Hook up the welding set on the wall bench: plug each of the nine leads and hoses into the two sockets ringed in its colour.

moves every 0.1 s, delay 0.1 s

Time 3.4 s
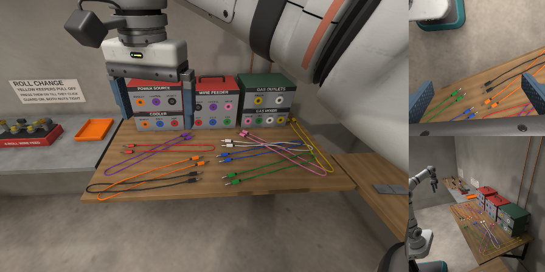C536 R477538326500600501404500528110e535512260 E515536

hold
B500500506
B500500521
B500500540
R499500499 B500500555
B501500556
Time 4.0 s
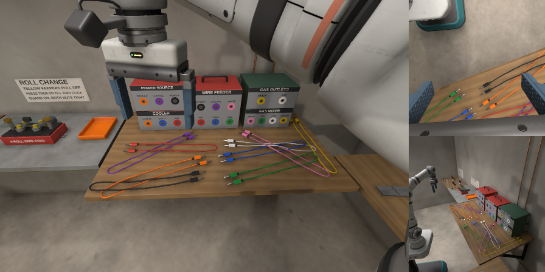C536 R477538326500600501404500528110e535512260 E515536

B501500544
B503500530
B509500522
B518500521
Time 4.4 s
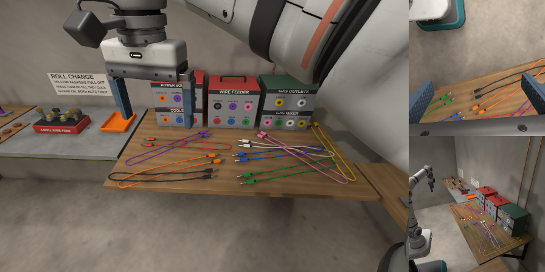C536 R476538326501600501404500528110e535512260 E515536

B527500523
B535500528
B543501534
B549501541
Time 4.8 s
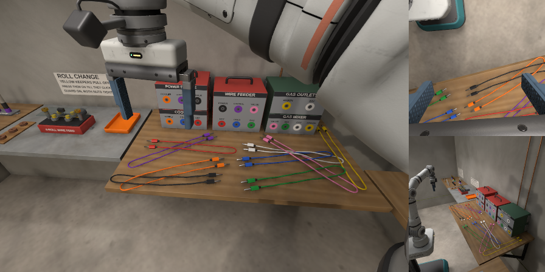C536 R476538325500600501404500528110e535512262 E515536

B554502544
B557502548
B559503550
B558504551
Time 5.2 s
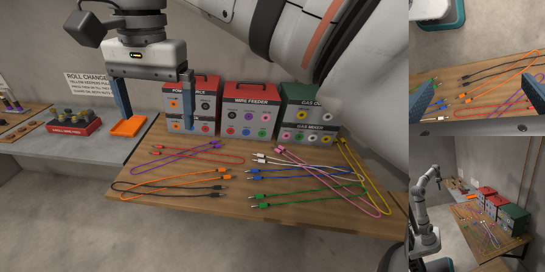C536 R476538325500600501404500528110e535512260 E515536

B555504549
B551505546
B547505540
B541505533
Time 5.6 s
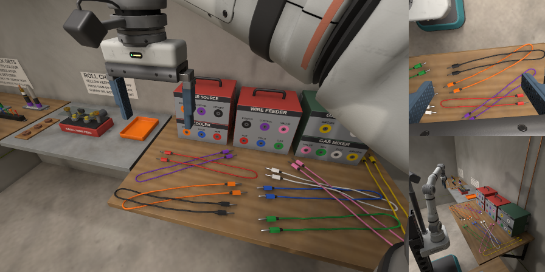C536 R476538325500600501404500528110e535512260 E515536

B532505524
B523506515
B514506504
R500500500
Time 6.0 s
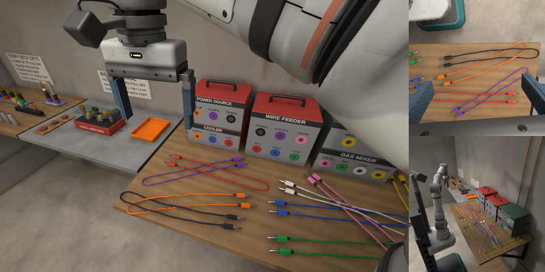C536 R476538325500600501404500528110e535512260 E515536

hold
hold
hold
hold
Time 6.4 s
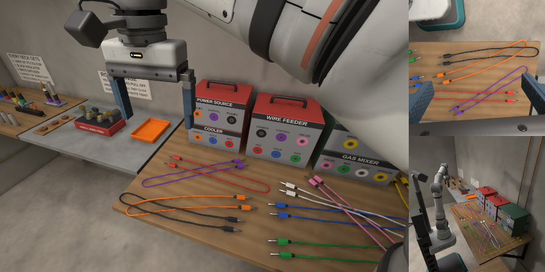C536 R476538326500600501404500528110e535512260 E515536

hold
hold
B500500500 E499500
E486505
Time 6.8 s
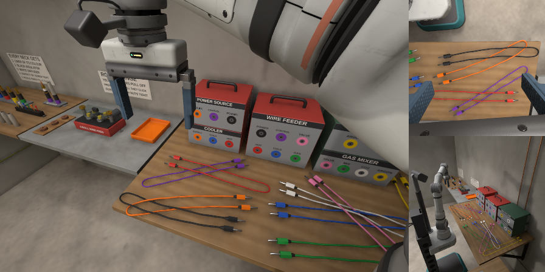C536 R476538326500600501404500528110e535512260 E515536

E458514
E425526
E401534
E397535
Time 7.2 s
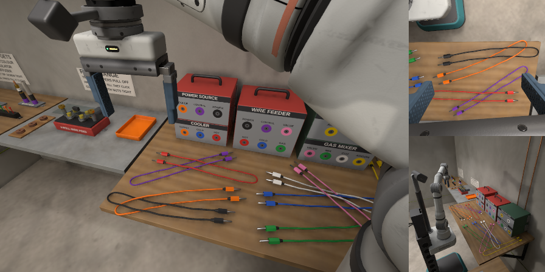C539 R461537322500600501401500512110e529511267 E506540

E415529
hold
hold
hold
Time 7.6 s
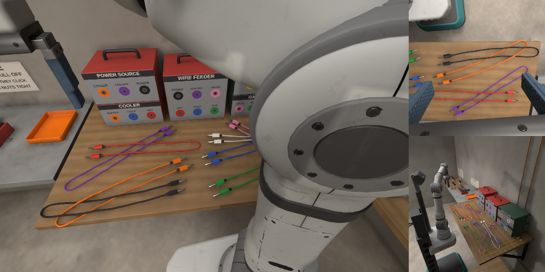C546 R433535307500600501402500478110e516509278 E486546

hold
hold
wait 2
R506502505500500500460
R513506510500500501460
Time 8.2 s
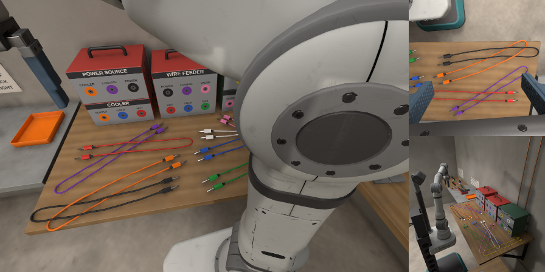C546 R432535306500600501403500477110e516509279 E485547

R525511520501500501460
R534515527501500501460
R541518535502501500467
R546520539502501500500
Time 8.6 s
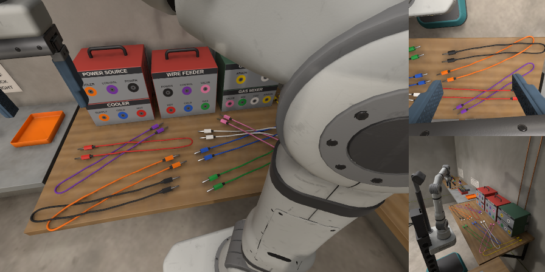C546 R445540317499600502403499477073e526508275 E485547

R549522541502501500500
R551523542503501500500
R551523543503501500500
R551523543503501500500
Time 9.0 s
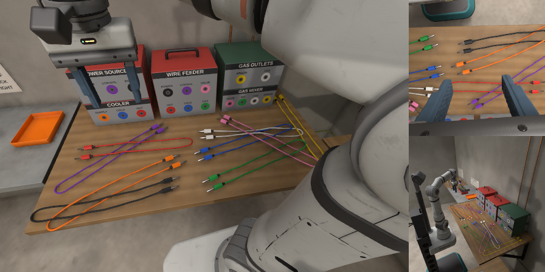C546 R465549333498600505402499478058e533509267 E485547

R551523543503501500500
R551522543
R551522544503500500500
R551523545503501500500
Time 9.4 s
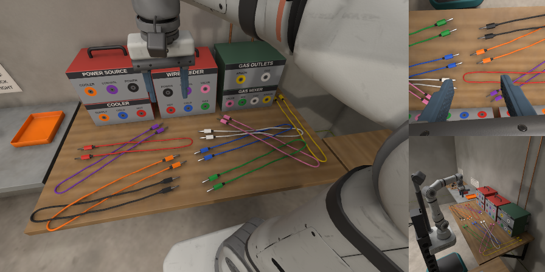C546 R486558350498600507402499479058e531509263 E485547

R551523544503501499500
R551523544503501499500
R551522544
R551522544503501500500
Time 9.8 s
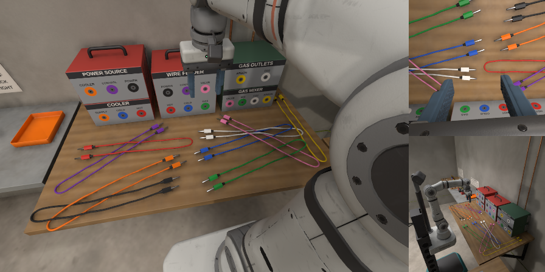C546 R507568366498599510402500480058e526508268 E485547

R551522544
R551523545503501500500
R551523545503501500500
R552523545503501499500
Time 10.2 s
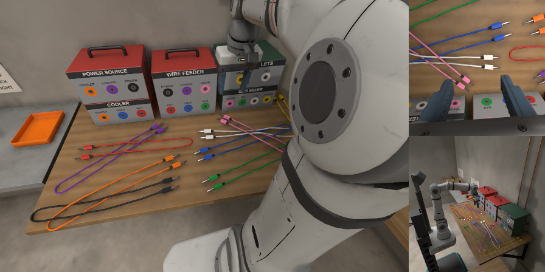C546 R525576381497599513402499481058e525508282 E485547

R552522545503501499500
R552522545
R551523545502501500500
R551523545503501500500
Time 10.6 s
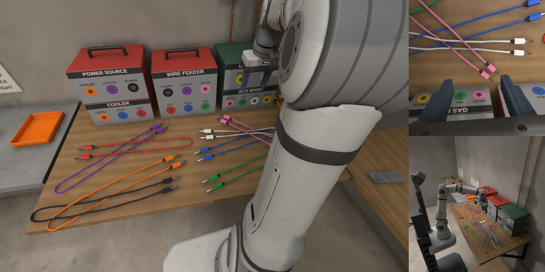C546 R546585397497599515402500482058e530511300 E485547

R551523545
R552522545503500500500
R552523545503501500500
R552523545503501500500
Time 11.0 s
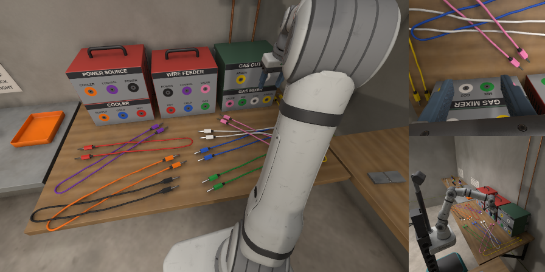C546 R570595416497598519401500483058e540519318 E485547

R551523545
R551523545502501500500
R551523545503501500500
R551523544503501500500
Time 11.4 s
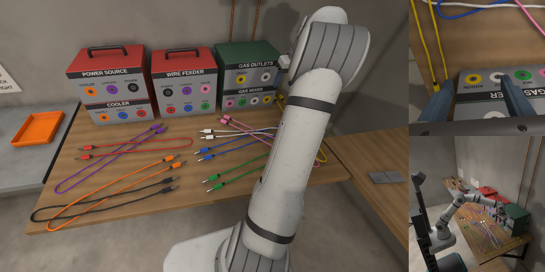C546 R588603430497598521401500484058e553534336 E485547

R549522543503500500500
R545521541
R538517534502501500500
R529514526
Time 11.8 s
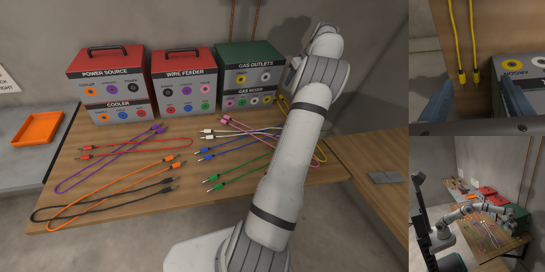C546 R609612447496597523401500485058e566558352 E485547

R517508515
R507504507501500499500
hold
hold
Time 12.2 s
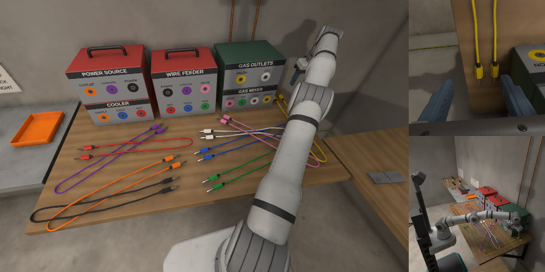C546 R614614451497597524401501485058e570570356 E485547

hold
hold
R498509505502500501476
R498522512505500501500
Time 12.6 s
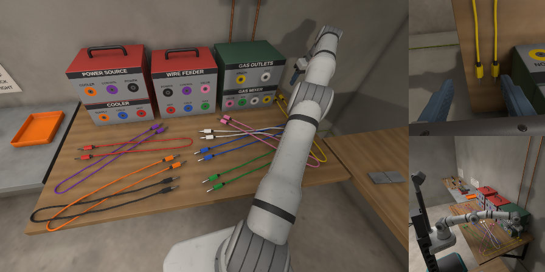C546 R614615452497597526401501485058e570570356 E485547

R496539521509501502500
R495549528513501502500
R494552530515501502500
R495550528514501502500
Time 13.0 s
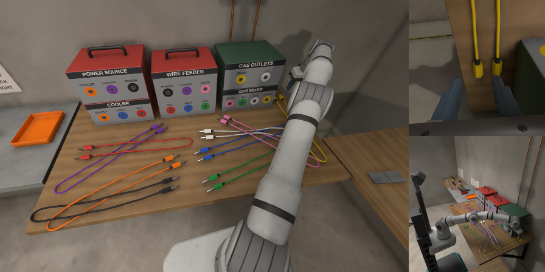C546 R612633462495592540401501486034e570571357 E485547

R496540524511501502500
R497531519508500501500
R498521514504500500500
R499514508
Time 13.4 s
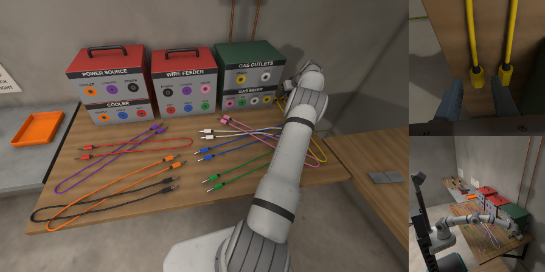C546 R611647469494586550401501486034e570578359 E485547

R500506504
hold
hold
R499499500
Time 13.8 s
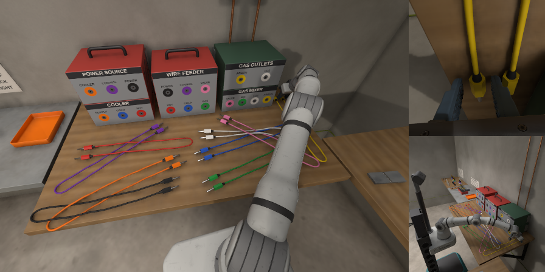C546 R611648470494586550401501487034e570581360 E485547

hold
R500499500500500500466
hold
hold
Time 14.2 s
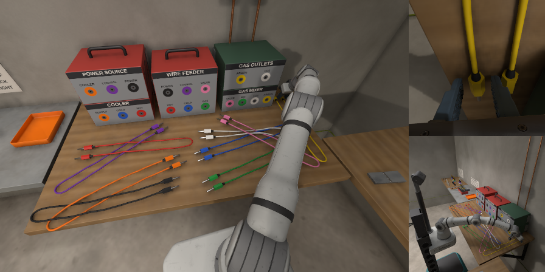C546 R611648470494586550401501487028e570581360 E485547

R500500500
hold
hold
hold
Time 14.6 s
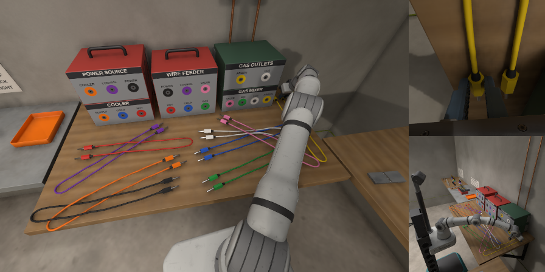C546 R611648470494586550401501487018e570581360 E485547

hold
R501498493
R502496485
R505493474
R506491466
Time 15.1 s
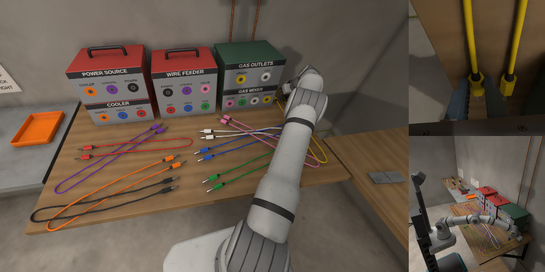C546 R611647465494586550401501486018e570572357 E485547

R507490461
R507489460
R507490460
R507490460
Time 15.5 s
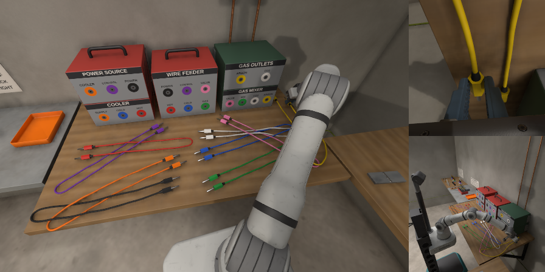C546 R614643450494586550401501486018e571556347 E485547

R506486462500499500500
R504481467
R494474475500499500500
R479471482
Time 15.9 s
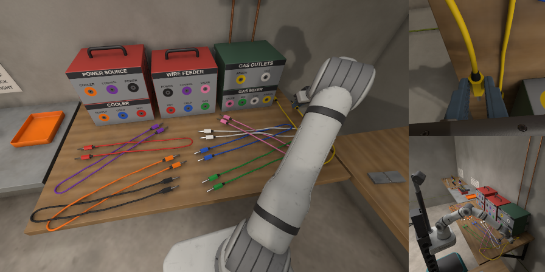C546 R614636437493586551401501486018e569544338 E485547

R458478485500499500500
R444491485
R441503487
R447509492500499501500
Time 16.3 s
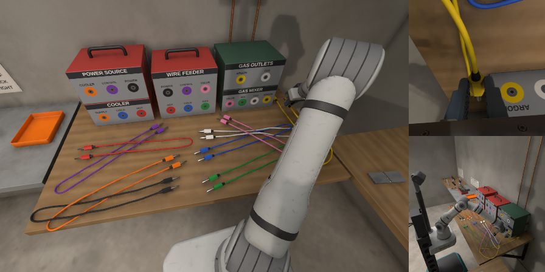C546 R592631431493586551401501485018e558532332 E485547

R464515503
R480517513
R492514517
R496509515
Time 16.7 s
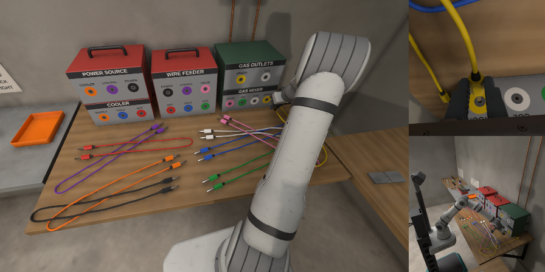C546 R585637435492586551401500484018e554534335 E485547

R498503508
hold
hold
hold
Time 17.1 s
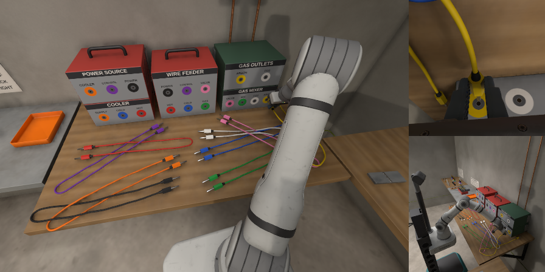C546 R584638437492586551401500484018e554535337 E485547

hold
R500499506
R499499512
R498499516
R497500517
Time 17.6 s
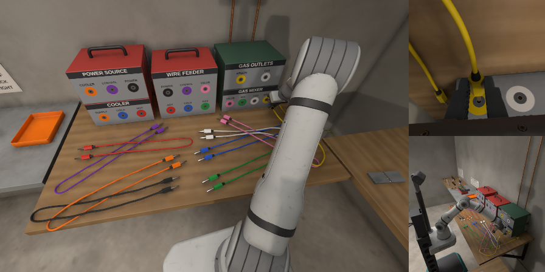C546 R584637440492586551401500484018e554537339 E485547

R497499516
R497499515
R498499512
hold
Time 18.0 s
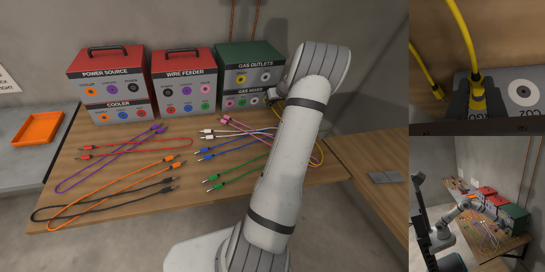C546 R583637445492586550401500484018e554540343 E485547

R499500507
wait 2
R498500509
R498500512
R497500516
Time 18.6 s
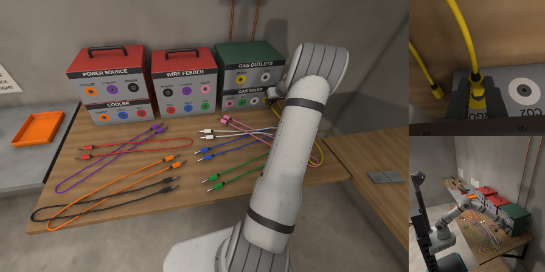C546 R583637446492587549401500484018e554540343 E485547

R496500520
R496500520
hold
hold
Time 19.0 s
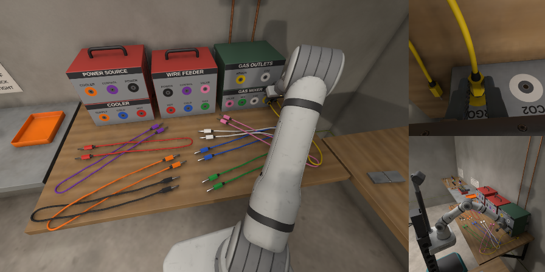C546 R583637449492587549401500484018e554542345 E485547

R499500505
R500500500
R500500498
hold
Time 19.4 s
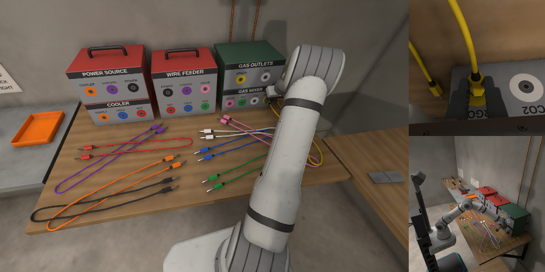C546 R583638448492586551401501484018e554541343 E485547

hold
R500499499500500500516
hold
hold
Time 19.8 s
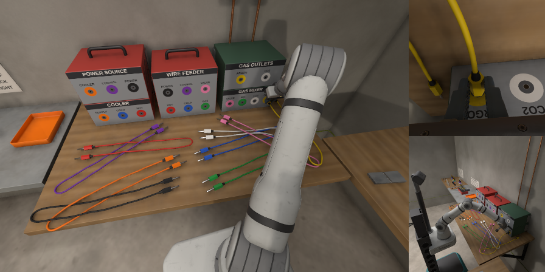C546 R583637448492586551401501484026e554541343 E485547

hold
R501499499
R500493497500499500500
R500486494500497500500
